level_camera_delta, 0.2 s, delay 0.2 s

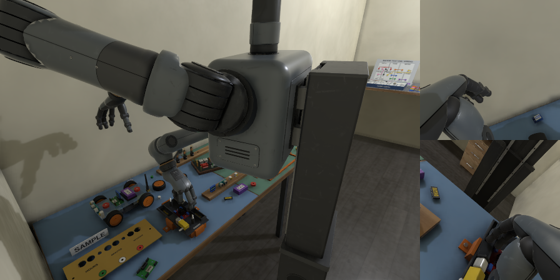R -123 575 696, -7 100 4, 72 8 -69, 74, tips 16 0 123, 28 90 125, 6 90 125, -13 40 66. L -356 306 803, 0 100 0, 86 0 -51, 96, tips 17 13 122, 29 -106 123, 6 -107 125, -18 -107 121. Base. Camera 632, -1 42 91, 100 4 0

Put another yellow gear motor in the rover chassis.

R496489503495500493468t505532497i500499500m500499500r500500499 L500500500 B500500500
